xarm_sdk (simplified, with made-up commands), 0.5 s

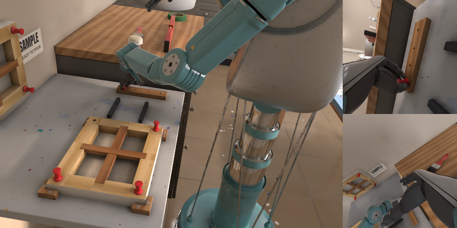R 460 -44 348, 7 87 -49, 86 -30 -41, 96, tips 15 -12 123, 21 106 124, 4 106 125. L 539 49 37, 50 0 -86, 0 100 0, 11, tips 15 -33 124, 24 -60 125, 7 -58 125. Base. Camera -25 917 579, 31 -78 -54, -90 -43 10
right.set_servo_cartesian([459.8, -43.9, 347.9, -139.9, -50.2, 37.9])
right.set_gripper_position(850)
right.move_thumb(15.0, -12.0, 123.1)
right.move_index(21.2, 105.6, 124.3)
right.move_middle(4.0, 106.3, 125.3)
left.set_servo_cartesian([539.4, 48.9, 37.0, -180.0, 30.2, -179.9])
left.set_gripper_position(98)
left.move_thumb(15.2, -32.8, 124.2)
left.move_index(23.7, -59.8, 125.2)
left.move_middle(6.8, -58.0, 125.4)
base.move(0.0, 0.0, 0.0)

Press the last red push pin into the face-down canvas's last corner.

right.set_servo_cartesian([459.8, -43.8, 347.9, -139.9, -50.2, 37.9])
left.set_servo_cartesian([539.0, 49.6, 51.6, -180.0, 30.2, -179.9])
left.set_gripper_position(66)
left.move_thumb(15.0, -32.1, 124.3)
left.move_index(23.8, -52.5, 125.3)
left.move_middle(6.8, -56.9, 125.1)
